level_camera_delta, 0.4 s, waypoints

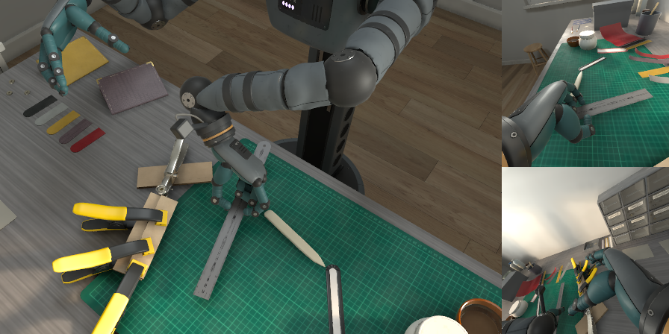R -256 466 565, 65 40 -64, -72 5 -69, 96, tips 15 -12 123, 21 106 124, 4 106 125, -13 107 122, -28 104 102. L -24 683 415, -16 88 -46, -95 0 33, 13, tips 18 -28 107, 18 -66 108, 6 -45 63, -10 -42 56, -22 -42 51. Camera 721, 0 80 61, 100 0 0

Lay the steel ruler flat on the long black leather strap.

R500500500500500500500 L575484444500491500487t501490496i502509496m500500500r500499499l500500500
